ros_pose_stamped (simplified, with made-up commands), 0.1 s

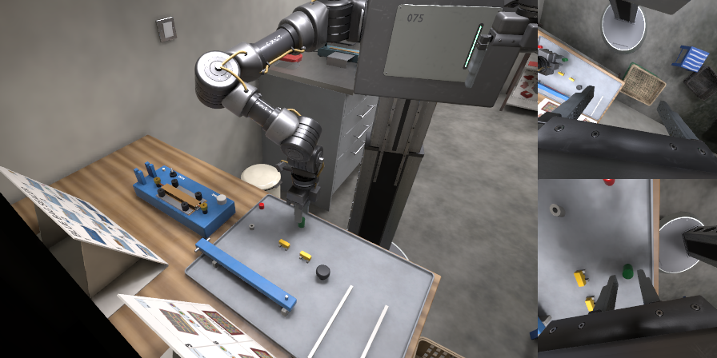R 359 -261 56, 0 0 -100, -97 23 0, 35. L 296 113 466, 0 0 -100, 0 100 0, 110. Camera 991 -151 714, -73 -24 -64, -30 95 -2
right_pose: {position: {x: 0.3593, y: -0.2613, z: 0.0561}, orientation: {x: -0.619, y: 0.785, z: -0.001, w: 0.000}}
right_gripper: {position: 0.0348}
left_pose: {position: {x: 0.2961, y: 0.1126, z: 0.4657}, orientation: {x: 0.000, y: -1.000, z: 0.001, w: 0.000}}
left_gripper: {position: 0.1100}

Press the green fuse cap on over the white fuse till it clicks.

right_pose: {position: {x: 0.3586, y: -0.2601, z: 0.0466}, orientation: {x: -0.619, y: 0.785, z: -0.001, w: 0.001}}
left_pose: {position: {x: 0.2958, y: 0.1121, z: 0.4657}, orientation: {x: 0.000, y: -1.000, z: 0.000, w: 0.000}}
